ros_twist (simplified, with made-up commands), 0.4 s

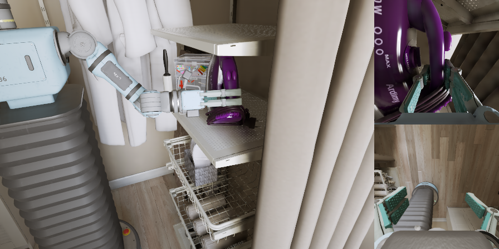R 554 -210 26, 0 0 -100, 0 -100 0, 120. L 415 590 122, 28 96 0, 88 -26 39, 30. Camera 924 269 348, -84 30 -46, 36 93 -5

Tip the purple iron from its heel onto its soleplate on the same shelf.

right_twist: {linear: {x: 0.000, y: 0.000, z: 0.000}, angular: {x: 0.00, y: 0.00, z: 0.00}}
right_gripper: {position: 0.120}
left_twist: {linear: {x: 0.008, y: 0.058, z: 0.049}, angular: {x: -0.18, y: -0.67, z: 0.23}}
left_gripper: {position: 0.000}
